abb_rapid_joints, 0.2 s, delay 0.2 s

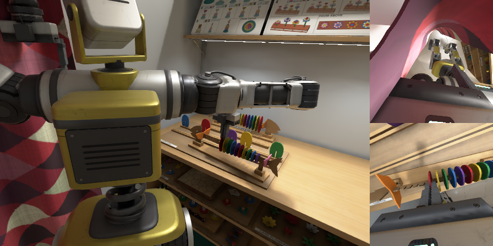R joints 99 95 -110 120 -97 80 83, 308 -414 127, 0 0 -100, -84 -55 0, 3. L joints 17 133 37 130 157 -95 52, 186 213 433, 0 0 -100, 0 -100 0, 110. Torso joints 440. Base. Camera -441 -54 520, 90 -21 -38, -21 -98 3
T_ROB_R: MoveAbsJ [98.6,95.0,-110.2,120.2,-96.5,80.4,82.6], vmax, fine, tool0;
T_ROB_R: g_MoveTo 3.3;
T_ROB_L: MoveAbsJ [17.1,132.9,36.7,130.2,157.2,-94.5,51.9], vmax, fine, tool0;
T_ROB_L: g_MoveTo 110.0;
Set_torso [439.9];
Set_base [0.0,0.0,0.0];

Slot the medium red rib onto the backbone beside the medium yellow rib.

T_ROB_R: MoveAbsJ [98.6,94.9,-110.3,120.2,-96.6,80.3,82.7], vmax, fine, tool0;
T_ROB_R: g_MoveTo 13.3;
T_ROB_L: MoveAbsJ [17.1,133.0,36.7,130.1,157.2,-94.6,51.9], vmax, fine, tool0;
Set_base [-0.1,0.0,0.0];
